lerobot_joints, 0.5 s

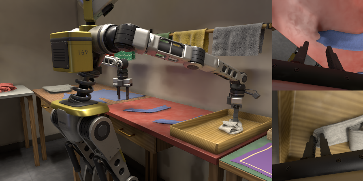R joints 70 39 -98 22 -76 68 -127, 525 -499 779, 0 1 -100, -95 -30 0, 12. L joints 73 38 -99 119 -111 80 -73, 333 109 842, 0 0 -100, 38 -92 0, 45. Torso joints 425. Base. Camera -580 -852 1130, 72 67 -18, 68 -73 -2
{"right_j1.pos": 69.7, "right_j2.pos": 39.2, "right_j3.pos": -97.8, "right_j4.pos": 21.8, "right_j5.pos": -75.8, "right_j6.pos": 67.9, "right_j7.pos": -126.6, "right_grip.pos": 11, "left_j1.pos": 73.5, "left_j2.pos": 37.6, "left_j3.pos": -98.7, "left_j4.pos": 119.3, "left_j5.pos": -111.0, "left_j6.pos": 80.5, "left_j7.pos": -73.0, "left_grip.pos": 41, "t1.pos": 424.9, "forward.pos": 0.0, "left.pos": 0.0, "turn_left.pos": 0.0}

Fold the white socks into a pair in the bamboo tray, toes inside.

{"right_j1.pos": 69.8, "right_j2.pos": 42.3, "right_j3.pos": -98.3, "right_j4.pos": 27.3, "right_j5.pos": -76.4, "right_j6.pos": 66.6, "right_j7.pos": -124.7, "right_grip.pos": 2, "left_j1.pos": 73.5, "left_j2.pos": 37.5, "left_j3.pos": -98.6, "left_j4.pos": 119.2, "left_j5.pos": -110.9, "left_j6.pos": 80.5, "left_j7.pos": -73.0, "left_grip.pos": 41, "t1.pos": 424.8, "forward.pos": 0.1, "left.pos": 0.0, "turn_left.pos": 0.0}
